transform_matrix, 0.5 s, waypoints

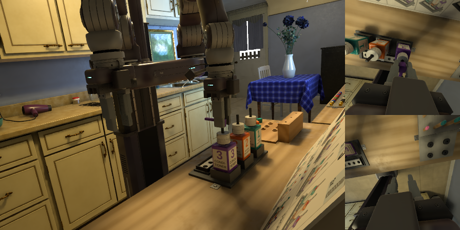R 285 -374 229, -1 1 -100, 1 -100 -1, 30. L 392 -120 173, -2 0 -100, 3 -100 0, 22. Base. Camera 715 -634 347, -69 69 -23, 72 68 -11
right matrix: 1.000 0.015 -0.007 0.285 0.015 -1.000 0.007 -0.374 -0.007 -0.007 -1.000 0.229; gripper: 0.030
left matrix: 1.000 0.025 -0.018 0.392 0.025 -1.000 -0.005 -0.120 -0.018 0.004 -1.000 0.173; gripper: 0.022
base: 0.000 0.000 0.000

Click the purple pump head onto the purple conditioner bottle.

right matrix: 1.000 0.015 -0.007 0.285 0.015 -1.000 0.006 -0.374 -0.007 -0.006 -1.000 0.228
left matrix: 0.999 0.026 -0.019 0.393 0.025 -1.000 -0.005 -0.120 -0.019 0.004 -1.000 0.171; gripper: 0.037
